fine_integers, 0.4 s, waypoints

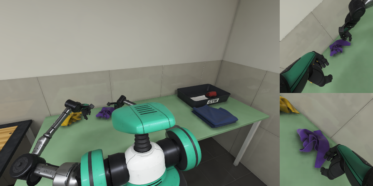R 747 -10 66, 5 1 -100, 100 7 5, 30, tips 15 24 124, 21 69 125, 4 69 125, -13 70 122, -28 72 109. L 600 233 191, 16 -4 -99, -93 32 -16, 33, tips 15 -23 124, 21 -71 126, 4 -71 125, -13 -71 121, -27 -73 109. Base. Camera -267 153 774, 84 -32 -45, -35 -94 1
74720,-1023,6597,21238,22694,647,3022,1514,2398,12405,2116,6893,12545,419,6947,12520,-1294,6968,12192,-2774,7155,10944,59955,23315,19148,-17621,24689,-1908,3291,1518,-2278,12443,2097,-7059,12576,388,-7080,12510,-1256,-7078,12127,-2742,-7272,10929,0,0,0

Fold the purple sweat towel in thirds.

75664,-215,3386,21232,22718,589,3040,1529,2390,12404,2114,6911,12549,417,6957,12520,-1296,6962,12195,-2775,7138,10943,55500,25953,19497,-16217,25646,-2181,3289,1509,-2247,12415,2097,-7121,12522,372,-7105,12519,-1254,-7082,12124,-2739,-7253,10929,6,16,2
